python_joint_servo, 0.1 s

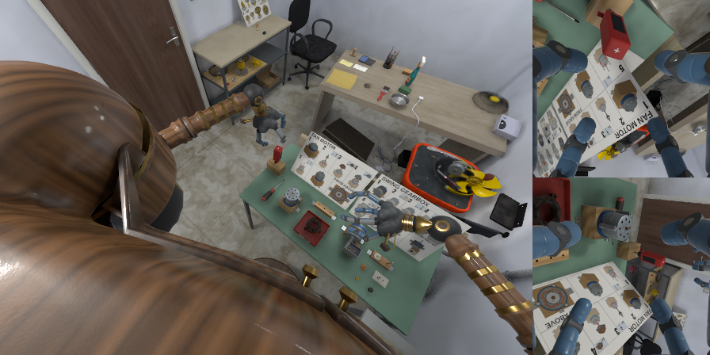R joints 78 60 -119 109 103 -49 -29, 503 -135 351, -2 79 -61, 70 45 55, 116, tips 0 -68 179, 67 0 179, 0 68 179, -67 0 179. L joints 71 53 -91 99 56 -75 -81, 700 351 359, 27 -20 -94, 31 94 -12, 99, tips 0 60 179, 60 0 179, 0 -60 179, -60 0 179. Torso joints 732. Base. Camera 94 34 1138, 41 25 -88, 51 -86 0
right.servo_j([1.367, 1.046, -2.071, 1.896, 1.789, -0.862, -0.502])
right.gripper.move(0.116)
right.move_thumb(0.000, -0.068, 0.179)
right.move_index(0.067, 0.000, 0.179)
right.move_middle(0.000, 0.068, 0.179)
right.move_ring(-0.067, 0.000, 0.179)
left.servo_j([1.245, 0.918, -1.588, 1.731, 0.983, -1.308, -1.408])
left.gripper.move(0.099)
left.move_thumb(0.000, 0.060, 0.179)
left.move_index(0.060, 0.000, 0.179)
left.move_middle(0.000, -0.060, 0.179)
left.move_ring(-0.060, 0.000, 0.179)
torso.move(0.732)
base.move(0.000, 0.000, 0.000)

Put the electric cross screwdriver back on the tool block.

left.move_thumb(0.000, 0.059, 0.179)
